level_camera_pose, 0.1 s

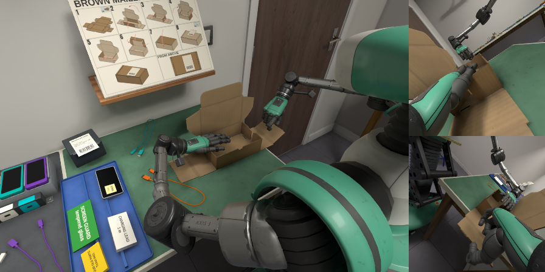R 290 615 785, -7 99 -8, -66 -11 -74, 27, tips 18 17 107, 17 75 107, 6 44 74, -10 40 66, -22 39 59. L 18 653 647, 46 88 13, -78 47 -42, 30, tips 56 -104 75, 26 -143 97, 5 -154 102, -17 -144 97, -40 -121 87. Base. Camera 1502, -1 64 77, 100 2 0
R573654446493599492434489426027t500500500i500500500m500500500r500500500l500500500 L505663412546588513422547458030t500500500i500500500m500500500r500500500l500500500 B500500500

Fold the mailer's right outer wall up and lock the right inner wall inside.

R566649444493599492434489426023t497504498i500500501 L505667411547588510423546456031t501501501l500500499
